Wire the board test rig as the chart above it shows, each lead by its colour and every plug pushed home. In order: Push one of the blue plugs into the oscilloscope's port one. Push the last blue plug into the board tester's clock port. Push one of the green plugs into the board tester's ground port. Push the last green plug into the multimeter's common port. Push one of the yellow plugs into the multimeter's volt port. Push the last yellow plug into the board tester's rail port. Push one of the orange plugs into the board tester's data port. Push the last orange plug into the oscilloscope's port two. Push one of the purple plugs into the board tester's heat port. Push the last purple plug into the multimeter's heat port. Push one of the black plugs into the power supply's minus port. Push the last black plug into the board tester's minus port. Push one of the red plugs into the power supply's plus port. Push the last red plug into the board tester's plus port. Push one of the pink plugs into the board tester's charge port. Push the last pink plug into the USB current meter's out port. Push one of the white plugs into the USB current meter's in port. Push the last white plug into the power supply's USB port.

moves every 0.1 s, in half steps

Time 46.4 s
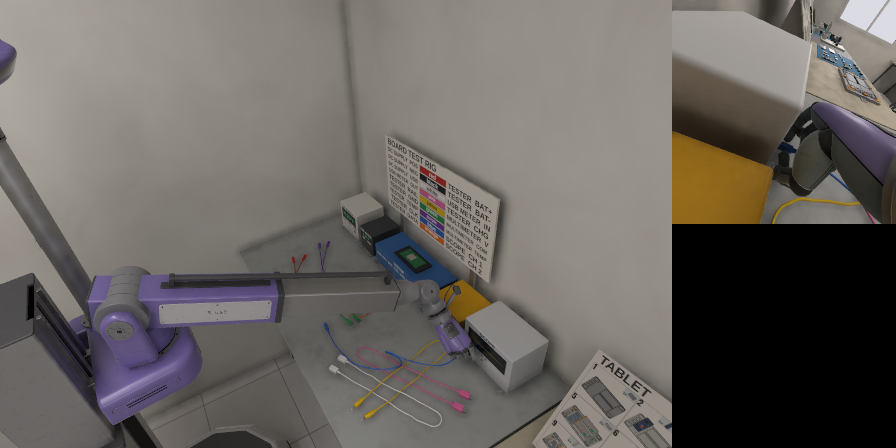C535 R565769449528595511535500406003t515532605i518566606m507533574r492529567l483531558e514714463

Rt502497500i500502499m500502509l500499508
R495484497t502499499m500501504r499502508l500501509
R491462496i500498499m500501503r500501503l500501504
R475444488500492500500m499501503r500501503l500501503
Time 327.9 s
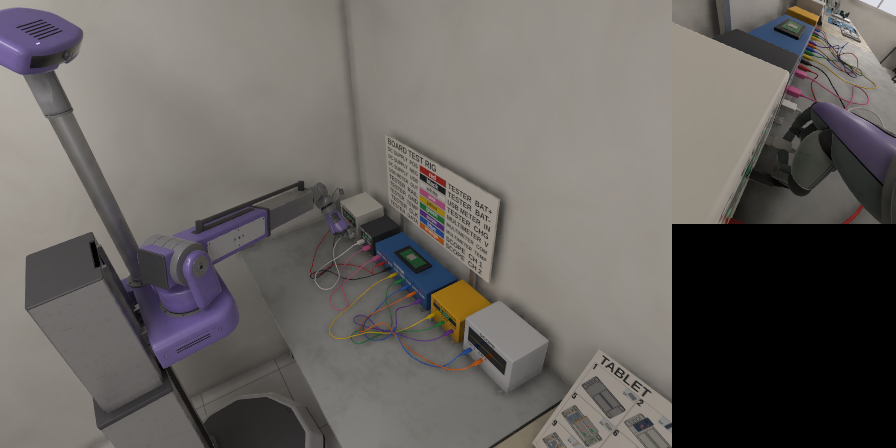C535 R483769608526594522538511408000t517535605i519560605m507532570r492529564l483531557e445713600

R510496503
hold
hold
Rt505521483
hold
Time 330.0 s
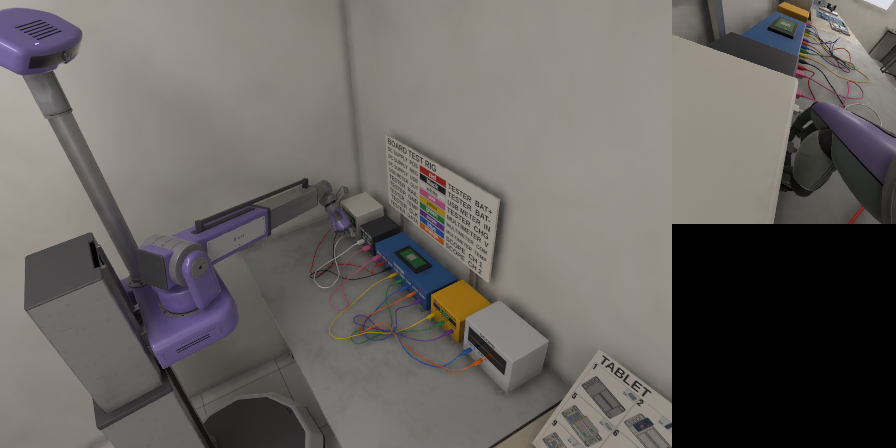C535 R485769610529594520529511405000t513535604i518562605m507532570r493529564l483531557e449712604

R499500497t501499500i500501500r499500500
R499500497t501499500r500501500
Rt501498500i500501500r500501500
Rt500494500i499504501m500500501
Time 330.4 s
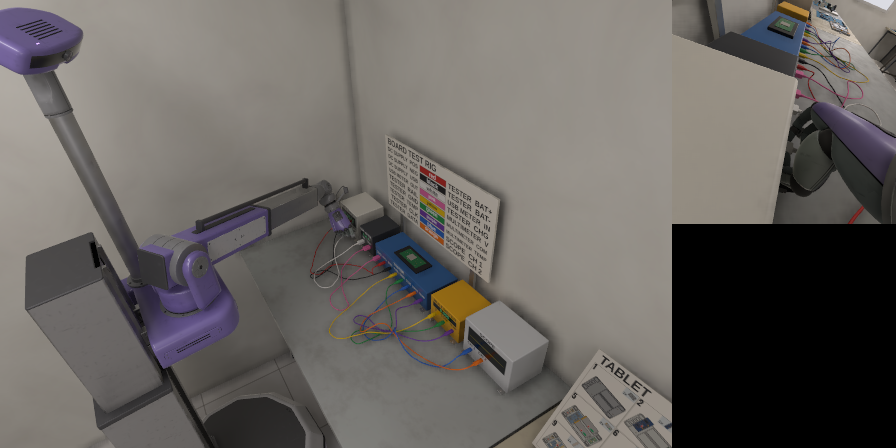C535 R485769609528594520529511405000t514534604i518564605m507532570r493529565l483531557e449712603

Rt502493500i499505500m500501508r499500506l500500502
Rt504493501i500502500m500502509r499501507l500500508
Rt505494501m500502509r499501505l499500506
R497488501t504491501i500502500r500502507l500501509
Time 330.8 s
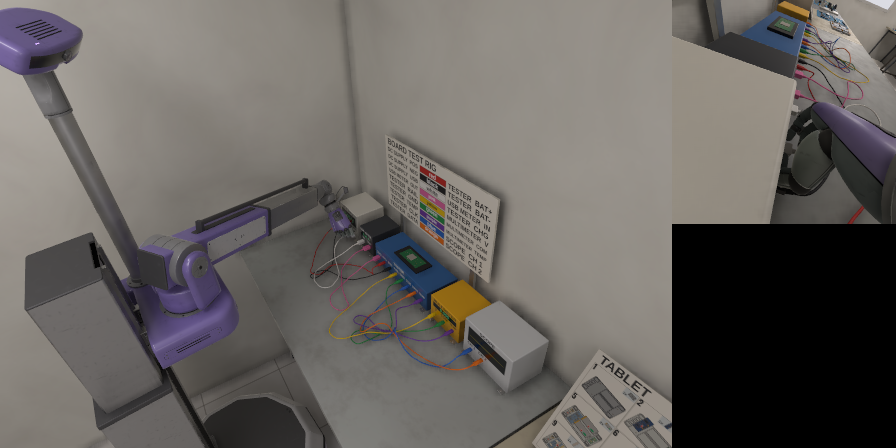C535 R485768609528594520529512405005t518530604i518567605m507534579r492530572l482531563e449712603

R492464498t502487501i499506500m499502508r500500505l500500503
R477440491498500499500t500486501i498509500m499502506r500501504l500501502
R459426478496500498500t498491502i499510500m500501503r500501502l500501502
R438428468495500497500t496492504i498510505m500501502l500502505
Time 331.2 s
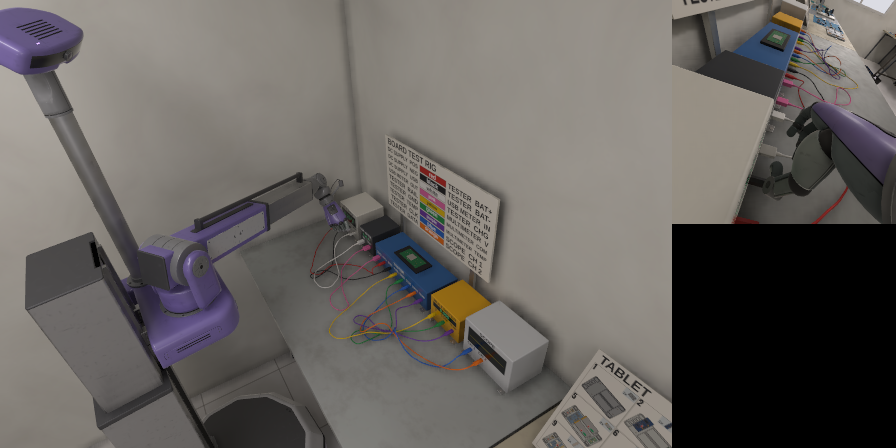C535 R480757607529594519529510405025t518516607i516577606m506535585r492531577l482532567e445704602

R418438459492500498500t497494504i499508506
R408446456490500497500l500501502
R409450454490500497500l500500501
R418458459492502498500
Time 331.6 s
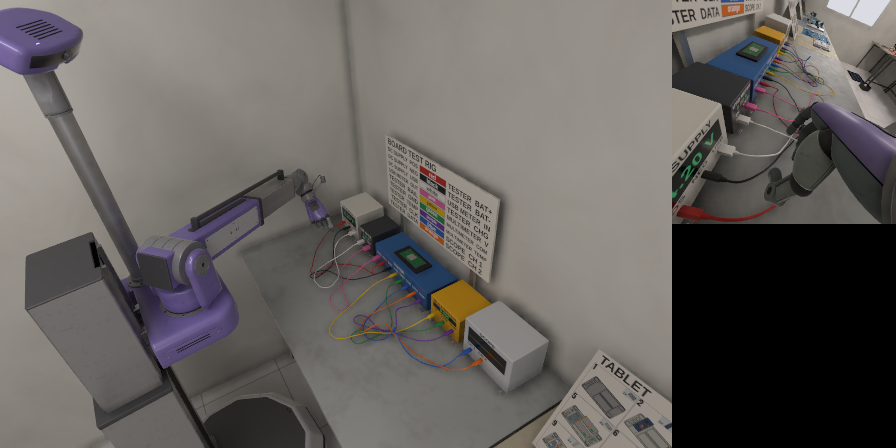C535 R463747599530594513530504405033t515511610i515584612m506536587r492532578l482532570e429695595

R429464464494502499500
R445470471494500499500l500500501
R459476478
R474486485496500498500
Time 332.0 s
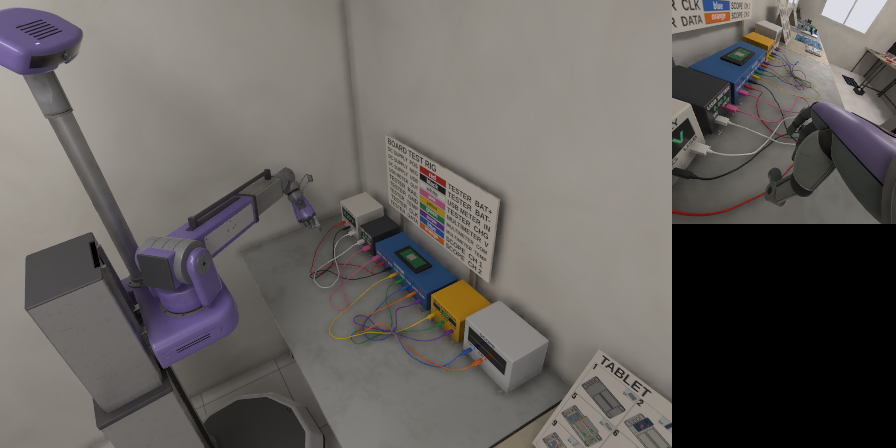C535 R453742594531594511530501405033t515511610i515584612m506536587r492532578l482532570e419691590

hold
R497498496
hold
hold
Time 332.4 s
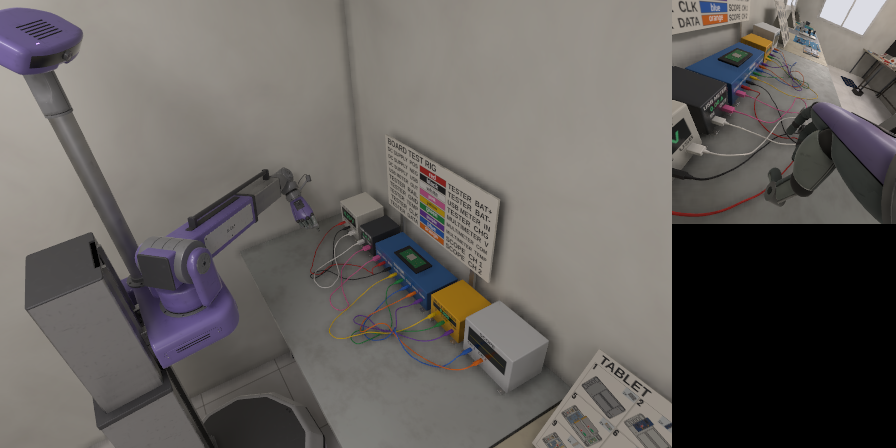C535 R452742593532594510529500404033t515511610i515584612m506536587r492532578l482532570e417691590

hold
hold
hold
hold
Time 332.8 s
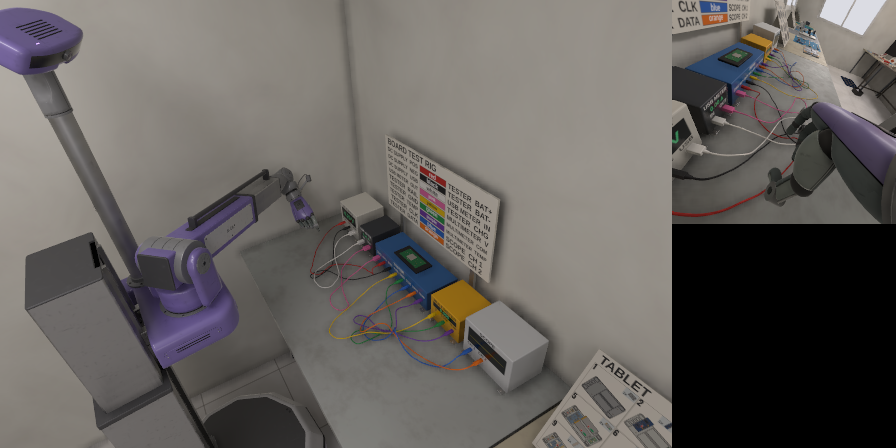C535 R452742593532594510529500404033t515511610i515584612m506536587r492532578l482532570e417691590

done
